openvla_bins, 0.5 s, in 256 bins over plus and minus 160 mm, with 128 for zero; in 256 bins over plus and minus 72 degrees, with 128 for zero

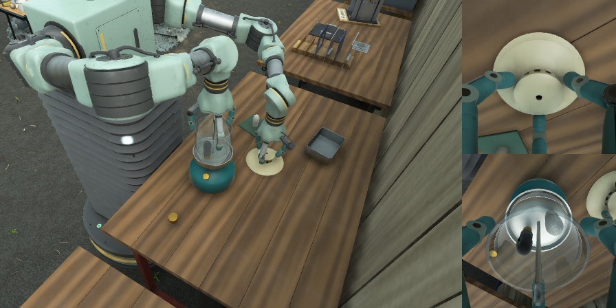R -49 -66 851, -7 68 73, 96 24 -12, 107, tips 0 -64 146, 53 30 146, -53 30 146. L 125 -3 1032, -7 68 73, -46 63 -63, 64, tips 0 40 147, 34 -20 147, -35 -19 147. Base. Camera 790, 7 -68 -73

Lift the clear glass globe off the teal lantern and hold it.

129 124 124 128 128 128 159 128 138 128 115 121 127 140 121 127 128 128 128 128 128 128 132 128 128 128 128 128 128 128 128 128 128 128 128
